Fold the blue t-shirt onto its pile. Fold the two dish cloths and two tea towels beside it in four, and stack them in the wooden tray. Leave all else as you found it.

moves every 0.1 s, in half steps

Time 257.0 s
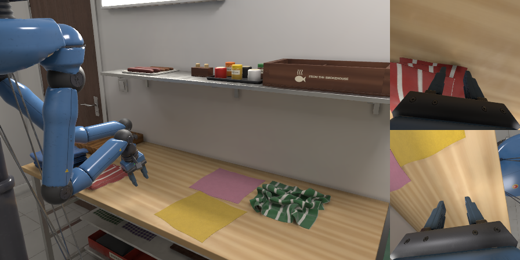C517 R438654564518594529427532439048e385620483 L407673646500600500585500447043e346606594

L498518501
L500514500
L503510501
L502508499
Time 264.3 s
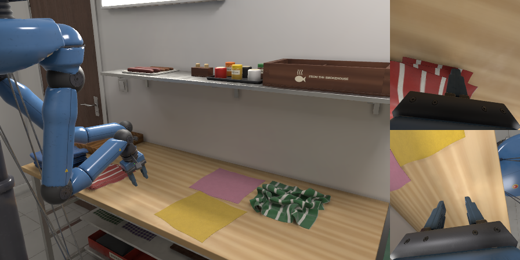C517 R438654565518594529427532439048e385620483 L407675646500600501585500447000e347606594

L503486496
L504486495500500500528
L506488495
L509490495500500500512
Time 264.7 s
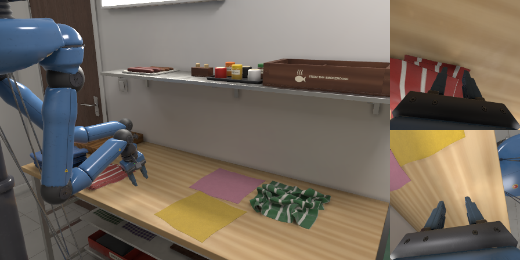C517 R438654564518594529427532439048e385620483 L408673645500600501585500447037e347606593

L511492494
L510492493
hold
L502498499
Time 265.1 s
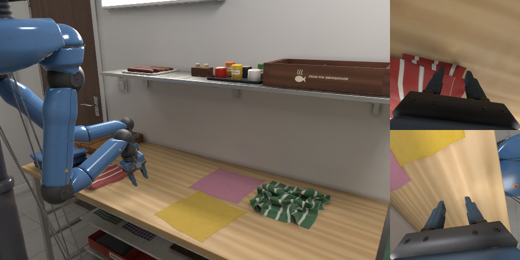C517 R438654564518594529427532439048e385620483 L410671644500600500585500447049e348606593

hold
hold
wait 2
L500500504
hold
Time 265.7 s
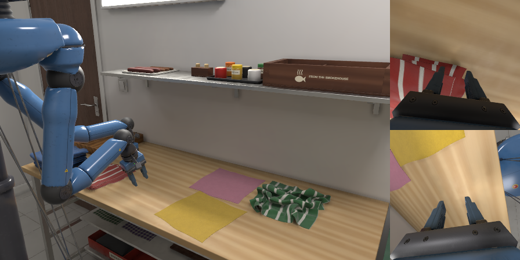C517 R438654564518594529427532439048e385620483 L410671644500600500585500447049e348606593

hold
hold
L500498496500496500500
L499496494500490500500
L500496491500482500500
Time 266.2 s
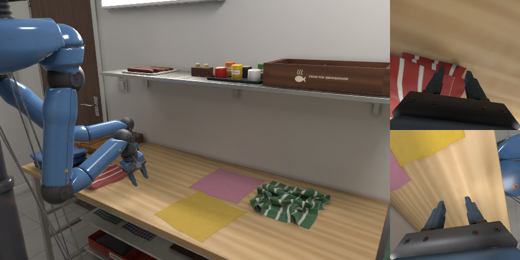C517 R438654565518594529427532439048e385620483 L410671644500600500587500450049e348606593

L501496488500476500500
L501494484498472501500
L500494482498466501500
L500496482500464500500
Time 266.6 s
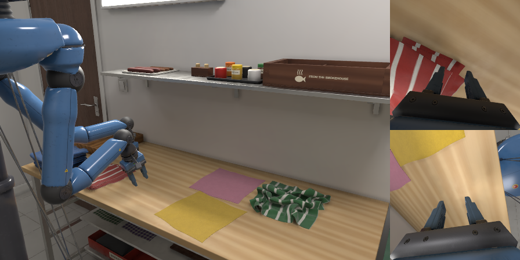C517 R438654564518594529427532439048e385620483 L410670640500600500596500471049e347607591

L500496482500464500500
L500496482500464500500
L500496482500464500497
L501498484500464500500
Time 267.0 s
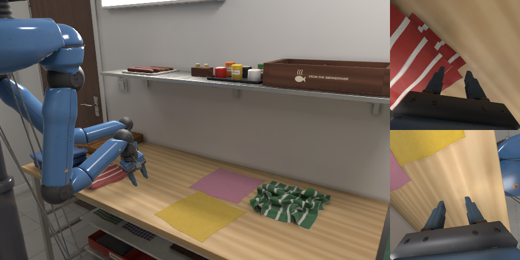C517 R438654564518594529427532439048e385620483 L410669637500600500600500495049e346609589

L502498486500464500500
L499498485498464501500
L499500485498464501500
L499500485500466500500
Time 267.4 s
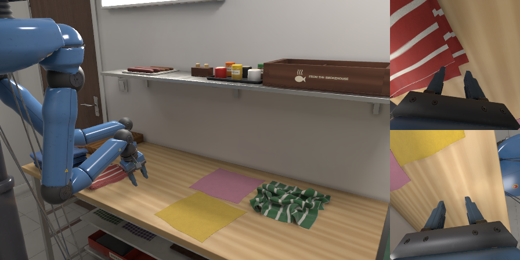C517 R438654564518594529427532439048e385620483 L410669633500600500596500527046e345610587

L499500485500468500500
L500500487500468500500
L500502487500470500500
L499504485500472500500
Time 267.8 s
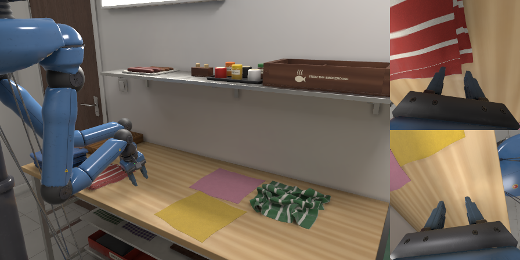C517 R438654564518594529427532439048e385620483 L410669630500600500587500549046e344611585

L501506484500472500500
L500506487500472500500
L501508488500474500500
L499508489500474500500
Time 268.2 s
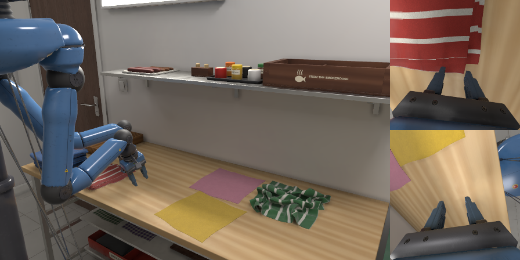C517 R438654564518594529427532439048e385620483 L410671627500600500574500567046e343612583

L499508489500472500500
L498510492500476500500
L498514496500482500500
L499516498500490500500
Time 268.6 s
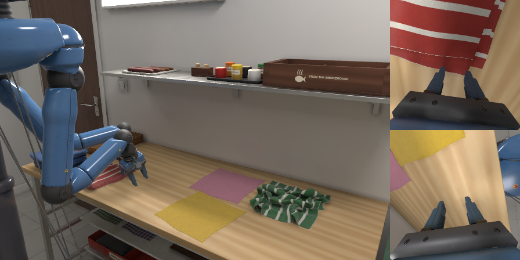C517 R438654564518594529427532439048e385620483 L410673625500600500561500579046e342612582

L499518498500496500500
L499518498
L500514500
L500510500
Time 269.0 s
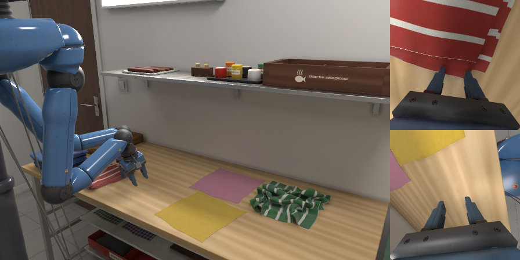C517 R438654564518594529427532439048e385620483 L410677625500600500560500580046e342612582

L500506500
L500504500500500500497
L500504500500500500496
L500504500500500500508
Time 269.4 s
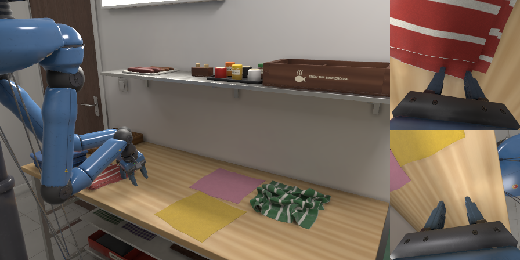C517 R438654564518594529427533439048e385620483 L410678625500600500560500580046e342612582

hold
hold
hold
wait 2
L497504499500500500494
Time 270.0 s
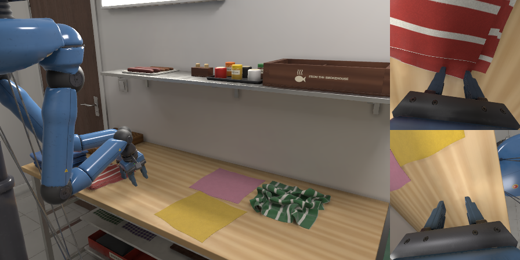C517 R438654564518594529427532439048e385620483 L410678625500600500560500580044e343612582

hold
hold
hold
L500504500500500500494
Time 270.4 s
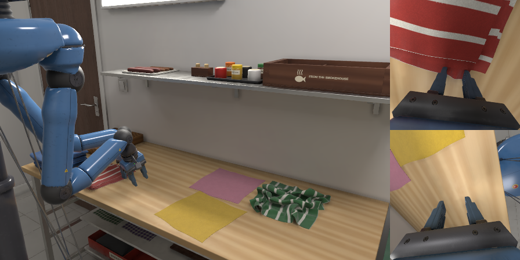C517 R438654564518594529427532439048e385620483 L410678625500600500560500580038e342612582

hold
hold
hold
L500504500498500501495
hold
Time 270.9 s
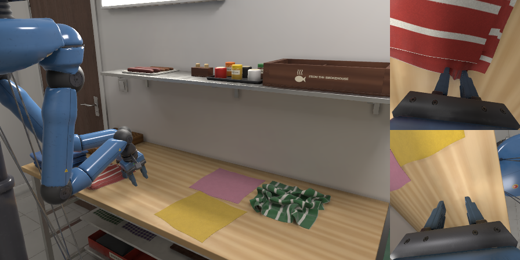C517 R438654564518594529427533439048e385620483 L410678625500600500559500580027e343612583

hold
hold
L499504498500500500494
hold
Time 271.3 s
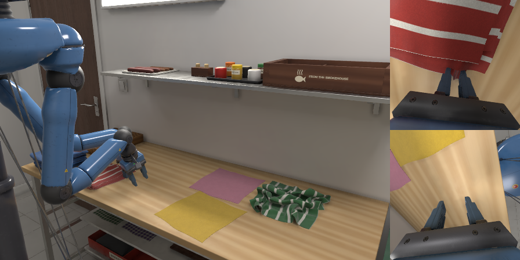C517 R438654564518594529427532439048e385620483 L410678625500600500559500580021e343612583

hold
hold
L498504501500500500494
hold
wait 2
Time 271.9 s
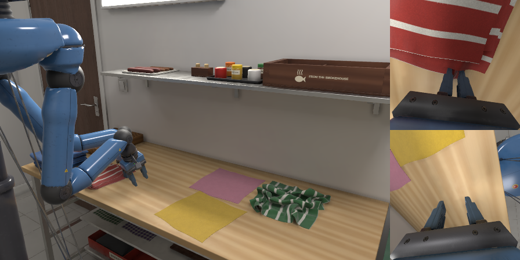C517 R438654564518594529427533439048e385620483 L410678625500600500559500580016e343612583

L499504498500500500495
hold
hold
hold
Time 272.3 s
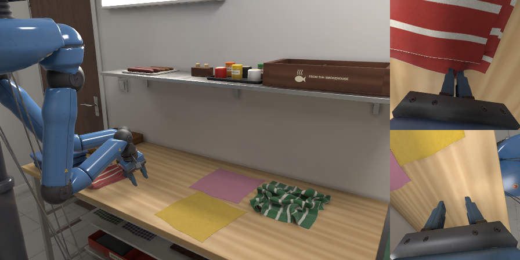C517 R438654564518594529427532439048e385620483 L410678625500600500559500580011e342612582

L498504501500500500497
L498504501500500500497
hold
hold
L499504498498500501495
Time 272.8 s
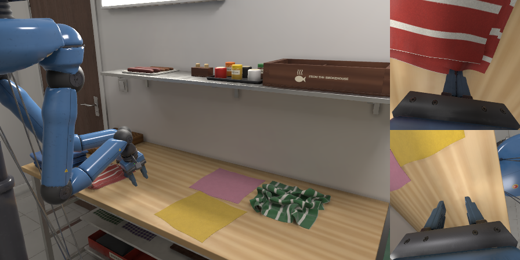C517 R438654564518594529427533439048e385620483 L410678625500600500559500580006e342612582

hold
hold
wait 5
R500496500 L497500499
R500484500e500486500 L497488499e497486499
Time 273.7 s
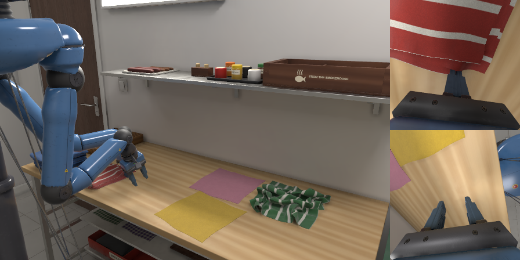C517 R438654564518594529427532439048e385620483 L410678625500600500559500580003e343612583

R500470500e500468500 L500472500e499468498
R500456500e501460502 L500456500e500460500
R499450498e502460504 L499450498e497462499
R499452498e501462502 L500452500e499462498
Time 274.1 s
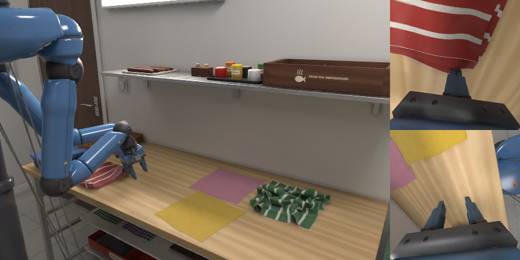C517 R438645564518594529427532439048e385612483 L410669625500600500559501580003e342605582

R500460500e500462500 L500458500e500462500
R501464502e500460500 L500462500e500462500
R500464500e500460500 L500464500e499460498
R500462500e500460500 L500462500e500460500
